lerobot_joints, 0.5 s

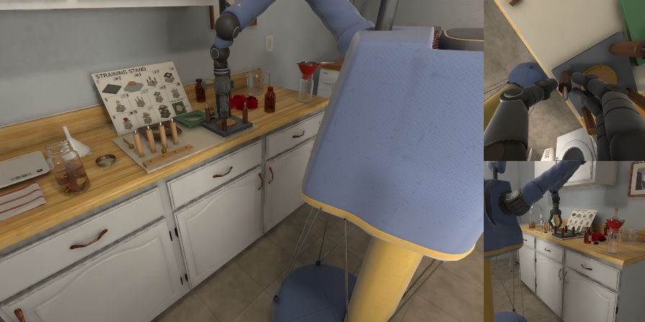R joints 133 23 -127 123 -54 24 -127, 621 -69 1015, 0 1 -100, 66 -75 -1, 24, tips 0 -24 177, 15 23 178, -15 23 178. Torso joints 623. Base. Camera -36 776 1426, 48 -71 -52, -84 -54 -2
{"j1.pos": 133.4, "j2.pos": 23.3, "j3.pos": -126.7, "j4.pos": 123.0, "j5.pos": -54.5, "j6.pos": 24.0, "j7.pos": -126.8, "grip.pos": 16, "thumb_x.pos": 0.0, "thumb_y.pos": -23.8, "thumb_z.pos": 176.8, "index_x.pos": 15.2, "index_y.pos": 22.6, "index_z.pos": 178.1, "middle_x.pos": -15.2, "middle_y.pos": 23.0, "middle_z.pos": 178.0, "t1.pos": 622.6, "forward.pos": 0.0, "left.pos": 0.0, "turn_left.pos": 0.0}

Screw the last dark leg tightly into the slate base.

{"j1.pos": 133.4, "j2.pos": 23.4, "j3.pos": -126.5, "j4.pos": 123.2, "j5.pos": -54.7, "j6.pos": 23.5, "j7.pos": -124.9, "grip.pos": 9, "thumb_x.pos": 0.0, "thumb_y.pos": -20.5, "thumb_z.pos": 176.8, "index_x.pos": 15.2, "index_y.pos": 13.4, "index_z.pos": 178.2, "middle_x.pos": -15.2, "middle_y.pos": 18.0, "middle_z.pos": 178.1, "t1.pos": 622.6, "forward.pos": 0.0, "left.pos": 0.0, "turn_left.pos": 0.0}
